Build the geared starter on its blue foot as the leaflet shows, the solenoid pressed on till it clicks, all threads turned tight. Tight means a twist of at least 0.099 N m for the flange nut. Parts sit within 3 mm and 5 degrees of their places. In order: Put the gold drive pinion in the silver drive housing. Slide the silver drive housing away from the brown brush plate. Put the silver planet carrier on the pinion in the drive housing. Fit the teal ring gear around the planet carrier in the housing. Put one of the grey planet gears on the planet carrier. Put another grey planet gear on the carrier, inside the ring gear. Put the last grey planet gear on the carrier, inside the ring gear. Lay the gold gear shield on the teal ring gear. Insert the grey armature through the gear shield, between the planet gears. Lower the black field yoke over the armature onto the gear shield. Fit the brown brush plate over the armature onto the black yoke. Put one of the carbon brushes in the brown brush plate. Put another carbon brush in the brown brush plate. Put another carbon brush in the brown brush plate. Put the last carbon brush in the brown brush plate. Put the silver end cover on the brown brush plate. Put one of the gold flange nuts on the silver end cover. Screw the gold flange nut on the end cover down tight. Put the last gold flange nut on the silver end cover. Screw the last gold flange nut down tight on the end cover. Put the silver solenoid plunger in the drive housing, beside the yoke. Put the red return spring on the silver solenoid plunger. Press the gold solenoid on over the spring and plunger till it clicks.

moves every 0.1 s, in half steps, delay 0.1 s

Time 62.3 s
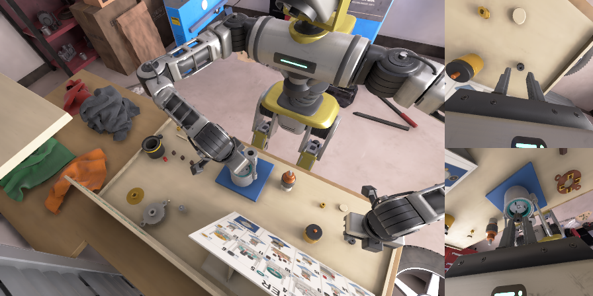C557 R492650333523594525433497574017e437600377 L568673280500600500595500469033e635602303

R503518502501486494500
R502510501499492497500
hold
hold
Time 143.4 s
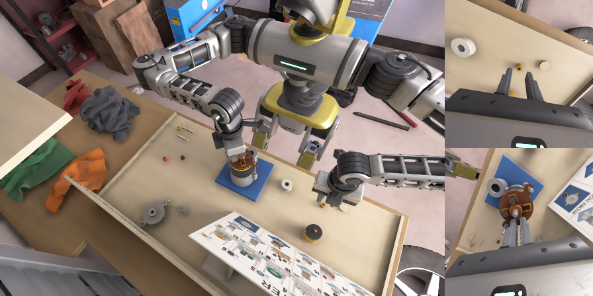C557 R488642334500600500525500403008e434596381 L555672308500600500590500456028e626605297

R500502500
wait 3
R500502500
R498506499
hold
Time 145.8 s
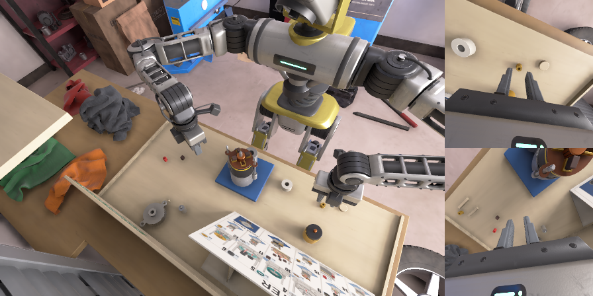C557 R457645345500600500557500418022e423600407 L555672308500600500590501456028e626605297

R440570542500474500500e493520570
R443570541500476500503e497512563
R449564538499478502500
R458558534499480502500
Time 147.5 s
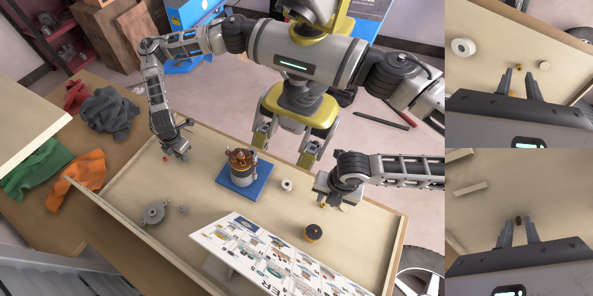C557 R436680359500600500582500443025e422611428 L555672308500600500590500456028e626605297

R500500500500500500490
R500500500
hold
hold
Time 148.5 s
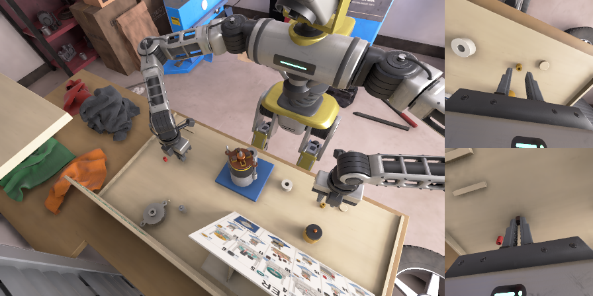C557 R437680359500600500582500443008e422611428 L555672308500600500590500456028e626605297

R515462490
R533448477500496500500
R552442465500492500500
R561440456502480501500
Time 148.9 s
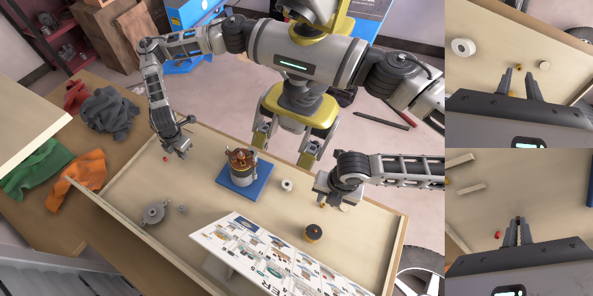C557 R442671355500600500583500444008e422609423 L555672308500600500590500456028e626605297

R565438454502470501500e502480430
R566438452500466500500e507474426
R566440452500464500500
R565440454501464498500
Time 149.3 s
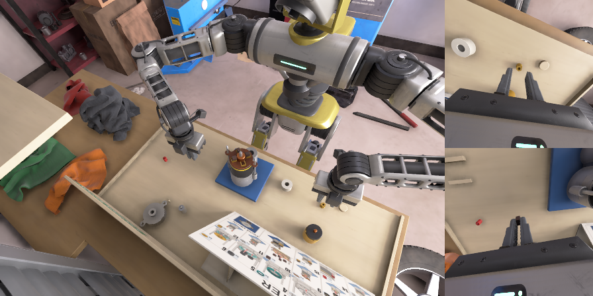C557 R454659346499600500592501461008e422605411 L555672308500600500590500456028e626605297

R567440455501466498500
R569442454498466499500
R571444455498464499500
R575448460500464500500
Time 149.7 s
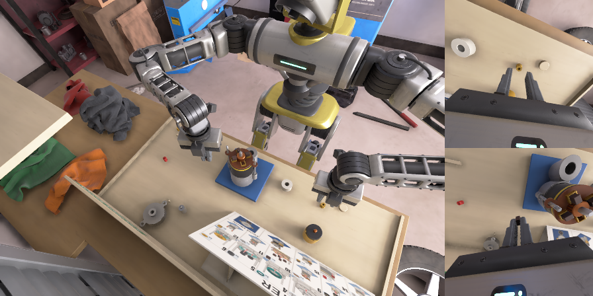C557 R471644335500600500600500490008e429599390 L555672308500600500590500456028e626605297

R579454466500466500500
R579468478500468500500e539476444
R574484491500472500500e534484455
R556500502498480499500e523496472
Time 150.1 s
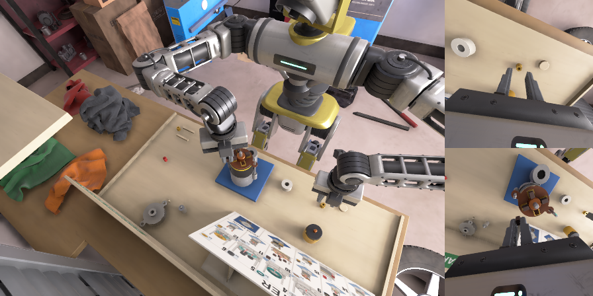C557 R488635329500600500599500516008e438594377 L555672308500600500590500456028e626605297

R536510509500486500500e513500485
R517508507e502502497
R503502502501498498500
R500500500
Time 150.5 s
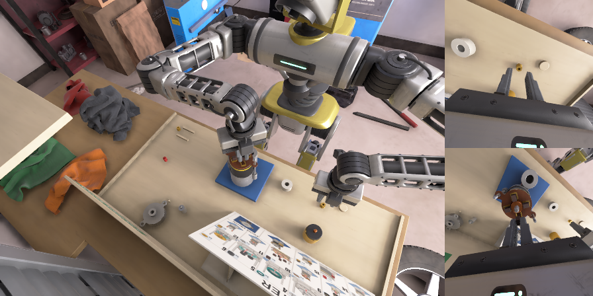C557 R495636330500600500597500525008e440594374 L555672308500600500590500456028e626605297

hold
hold
hold
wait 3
R500516500
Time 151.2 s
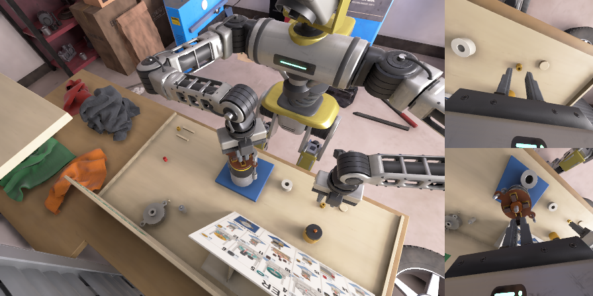C557 R495637330500600500597500525008e440594375 L555672308500600500590500456028e626605297

R500530500
R500528500
R498516499
R500510500
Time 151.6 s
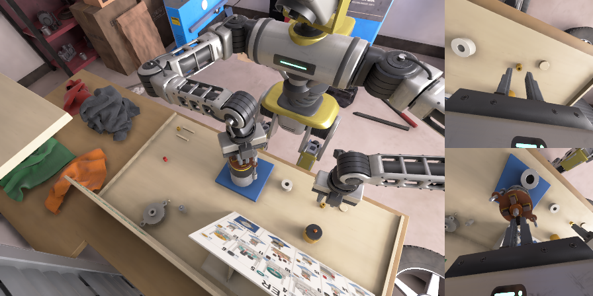C557 R495642330500600500597500525008e439597375 L555672308500600500590500456028e626605297

R500508500
hold
R500502500
hold
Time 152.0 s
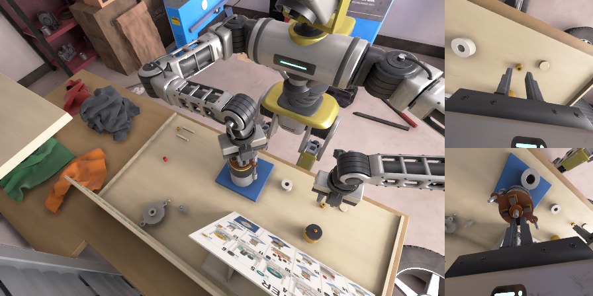C557 R495643330500600500597500525008e439598375 L555672308500600500590500456028e626605297

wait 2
R501502498
R499506497
hold
R500502500500500500510
R500502500499500502507
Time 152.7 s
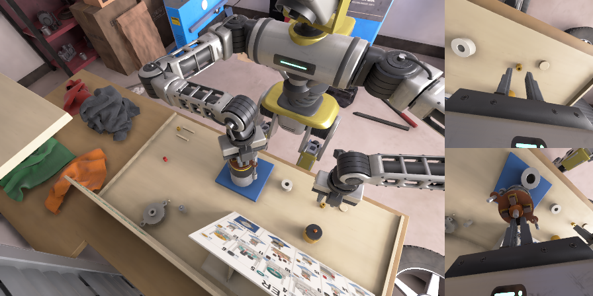C557 R495644329500600500597500525008e439598375 L555672308500600500590500456028e626605297

hold
hold
R500496500
R500478500
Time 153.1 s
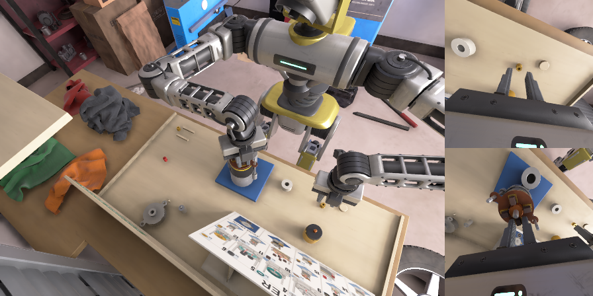C557 R495644330500600500597500525015e439598375 L555672308500600500590500456028e626605297

R495460497
R471460486
R441472474500500500503
R421494465498500499500
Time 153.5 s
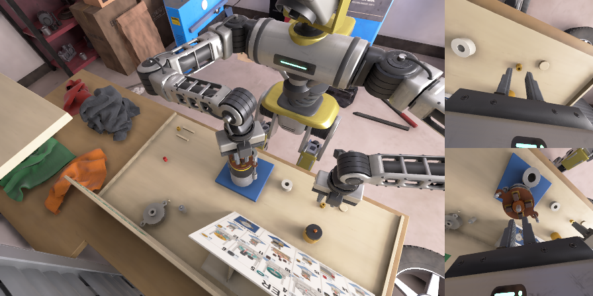C557 R490637327500600500597500525015e438595376 L555672308500600500590500456028e626605297

R413514463497498498509
R411528466495498497500
R410532468494498499507
R410536468493500501500e483510527
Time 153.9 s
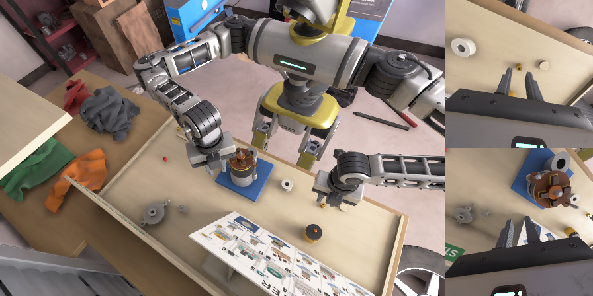C557 R474639321501600498597499525025e434597381 L555672308500600500590500456028e626605297

R412536469494500499508e486510522
R413538472494498499500
R413542474
R413542474496500500500
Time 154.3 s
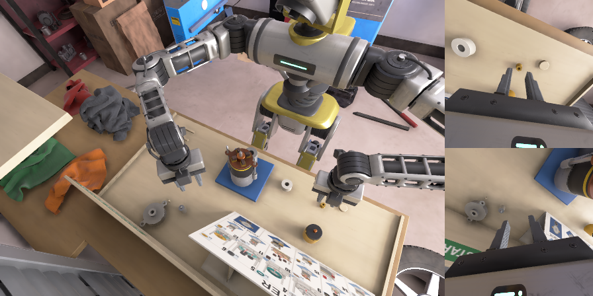C557 R452648313503600493596499527040e431602386 L555672308500600500590500456028e626605297

R412542476494500499500
R413544479493498501500
R415544480493498501503
R423542482
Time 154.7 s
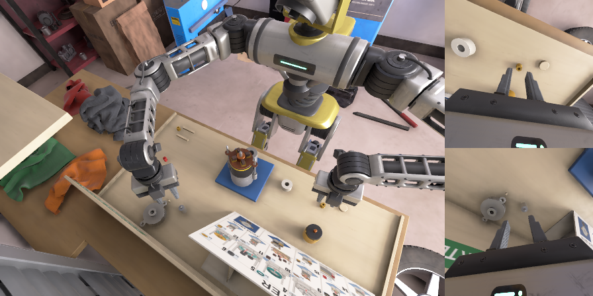C557 R433658308503599489596500527040e431607386 L555672308500600500590500456028e626605297

R433538485496500500500
R450528488
R467518493
R487510495
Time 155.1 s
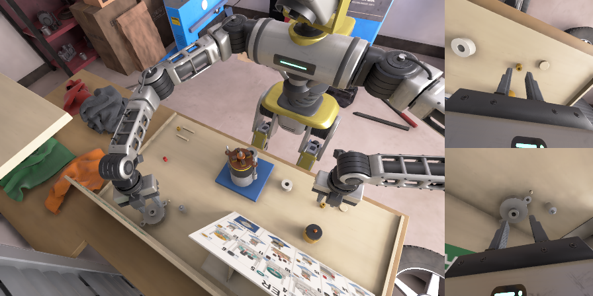C557 R420665306504599487596500528043e433609384 L555672308500600500590500456028e626605297

R497504498
hold
hold
R500520500
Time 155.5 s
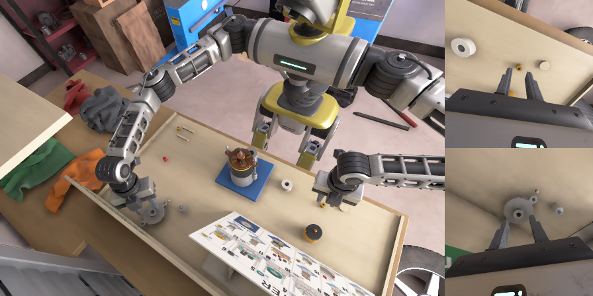C557 R418666305504599487596500528043e434610382 L555672308500600500590500456028e626605297

R501542498
R503544499
R502532501
R500518500
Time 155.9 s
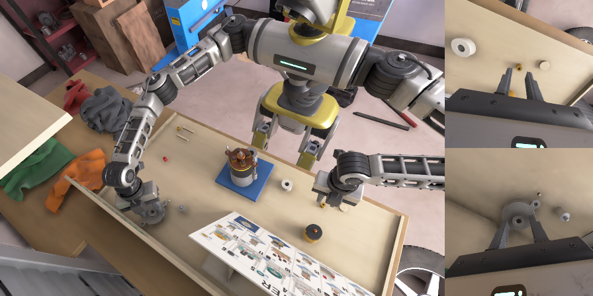C557 R419674305504599487596500528043e435614382 L555672308500600500590500456028e626605297

hold
hold
R500500500500500500488
hold
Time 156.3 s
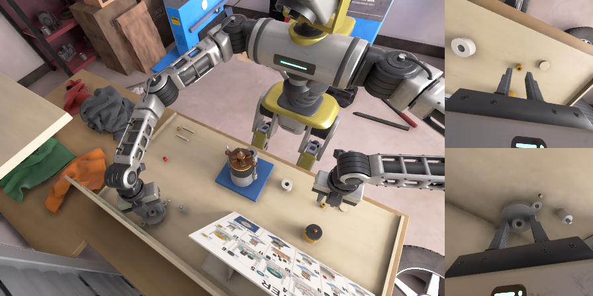C557 R418675305504599487596500528032e435614382 L555672308500600500590500456028e626605297

hold
hold
R500500500500500500481
hold
hold
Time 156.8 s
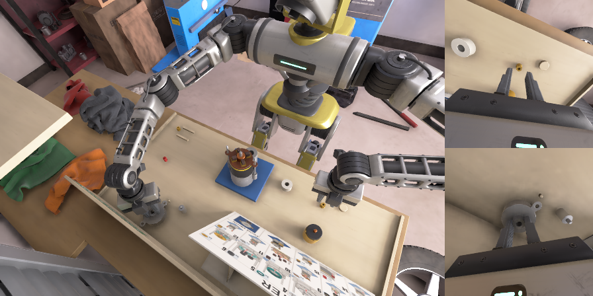C557 R418675305504599487596500528024e435614382 L555672308500600500590500456028e626605297

hold
R500496500
R502482501500502500500
R503464502500508500500e491478509
R512452507501514498500e486472513
R521444512503520499500
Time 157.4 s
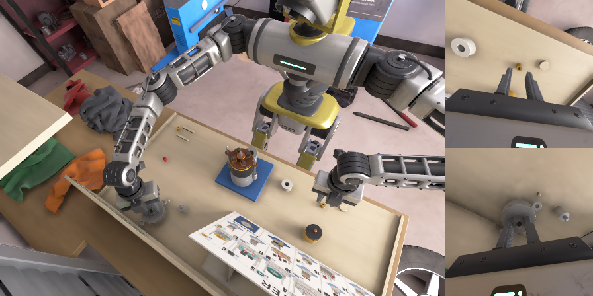C557 R419671305503599487597500525024e434612383 L555672308500600500590500456028e626605297

R531434518503528499500
R540426523503532499500
R548426525503534499500
R553428525503534499500
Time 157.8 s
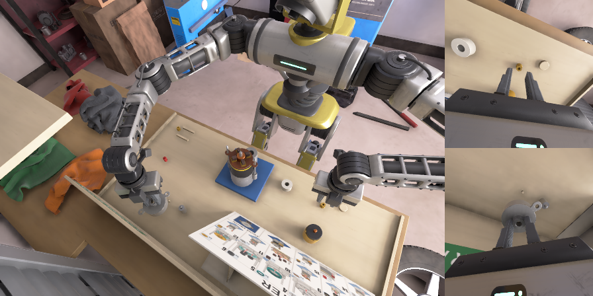C557 R427655310501599488600500502024e430604389 L555672308500600500590500456028e626605297

R558432528502536501500
R561436530500536500500e493470512
R566440530501536498500e495470513
R568444529501536498500e499470506
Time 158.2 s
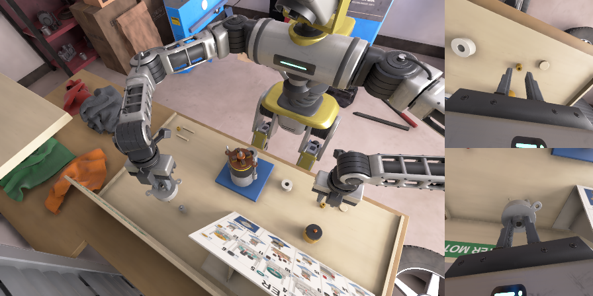C557 R439641316497599489597500476024e428598392 L555672308500600500590500456028e626605297

R572450531503536499500
R575456530502534501500
R579462531500534500500
R581466532498536499500
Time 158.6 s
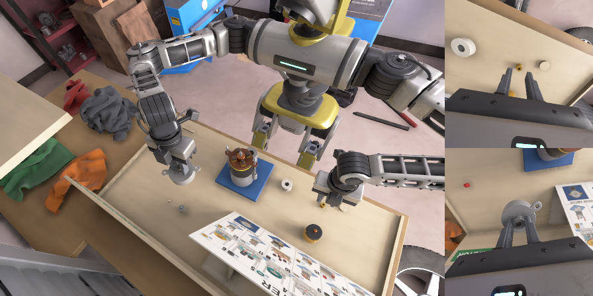C557 R455630323494599490587501451024e429593391 L555672308500600500590500456028e626605297

R582474530500536500500e513460485
R585482532500536500500e518454480
R586490530500536500500e522468473
R586498527497536501500
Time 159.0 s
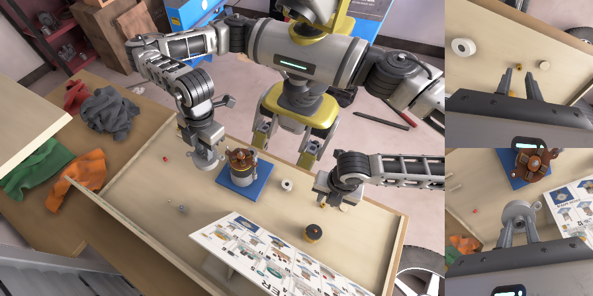C557 R474625330491599492571501430024e433585386 L555672308500600500590500456028e626605297

R580506524497534501500
R571512521500528500500
R551512515500522500500
R535510508498514499500
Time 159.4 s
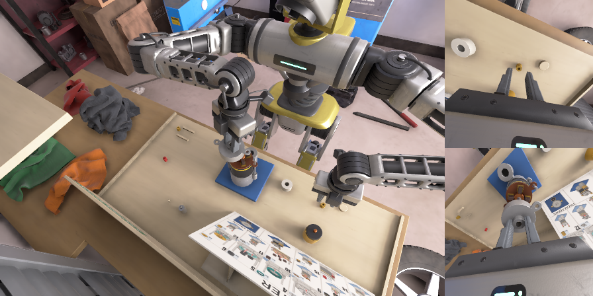C557 R489627334488599493555501416024e438583380 L555672308500600500590500456028e626605297

R517506503498508499500
hold
hold
R500498500
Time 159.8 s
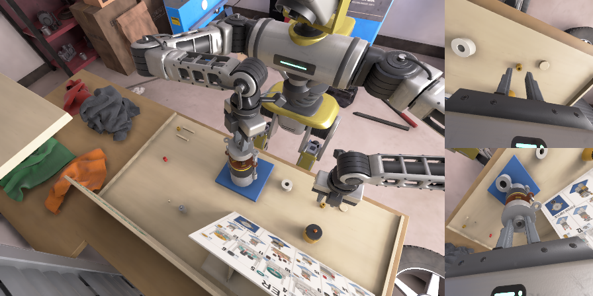C557 R493628335488599493548500413024e440583377 L555672308500600500590500456028e626605297

hold
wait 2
R497516501
R497530501
R497532501
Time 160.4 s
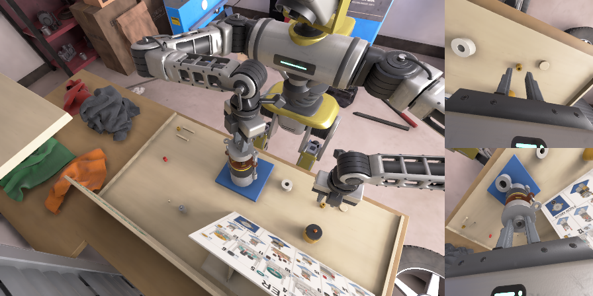C557 R493631335488599493549500413024e439584377 L555672308500600500590500456028e626605297

R500526500
R500520500
R500514500
R500508500
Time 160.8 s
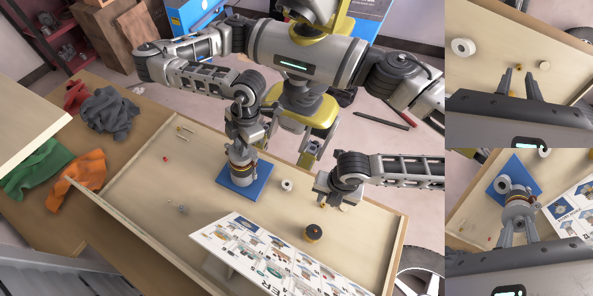C557 R493636335488599493548500413024e439587377 L555672308500600500590500456028e626605297

hold
hold
hold
R500510500
R500518500
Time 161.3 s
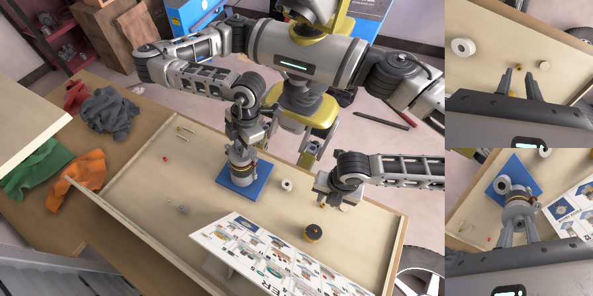C557 R493637335488599493548500413024e439587377 L555672308500600500590500456028e626605297

R500514500
hold
hold
R499500502500500500510 L500512500500494500500
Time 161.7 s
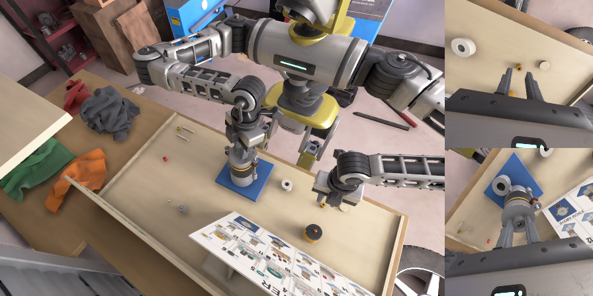C557 R493639335488599493549500413024e438589377 L555672308500600500590500456028e626605297

R499500502500500500509 L500524500500490500500
R500500500 L501532498500490500500
R500496500 L500536500500492500500
R500478500 L500530500
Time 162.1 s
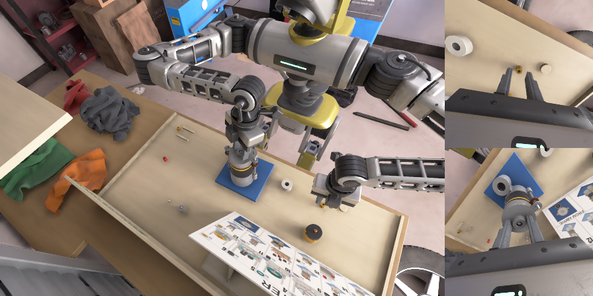C557 R493639336488599493548500413033e438589377 L555676308500600501592500461028e625607297

R493460505 L500520500500498500490
R475454525501500498500 L500510500500500500500
R453460547502502497500 L500504500498500499477
R435480562502502497500
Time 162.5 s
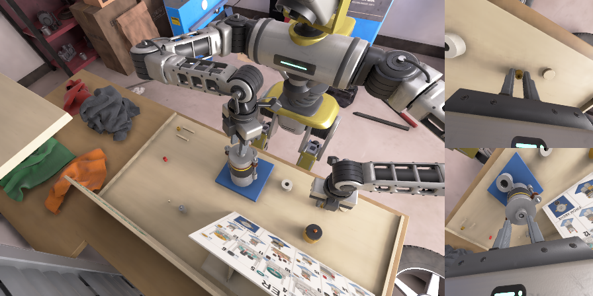C557 R491632338488599493549500413033e437586380 L555681307500600501593500463018e624608296

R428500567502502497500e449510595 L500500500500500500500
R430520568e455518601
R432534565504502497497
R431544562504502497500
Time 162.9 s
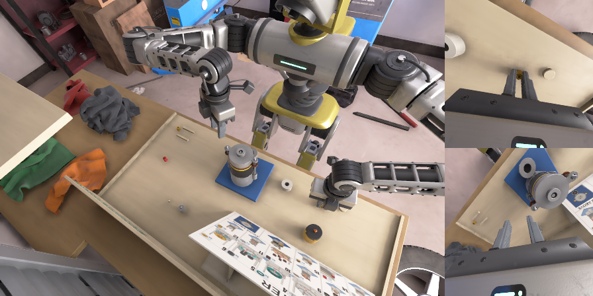C557 R476631352491599494547499412033e426588400 L555681307500600500593500463012e624608296

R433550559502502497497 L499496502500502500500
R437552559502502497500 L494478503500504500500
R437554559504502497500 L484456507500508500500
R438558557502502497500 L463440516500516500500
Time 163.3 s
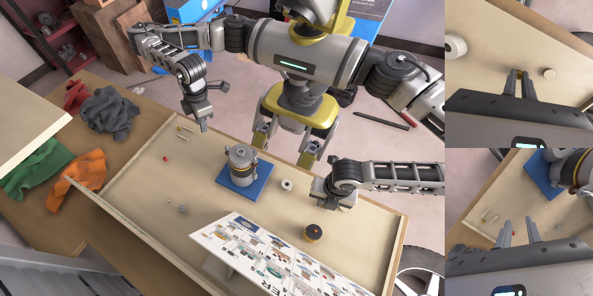C557 R461642365494600496546499411029e421596424 L555679308500600500592500462012e624608296

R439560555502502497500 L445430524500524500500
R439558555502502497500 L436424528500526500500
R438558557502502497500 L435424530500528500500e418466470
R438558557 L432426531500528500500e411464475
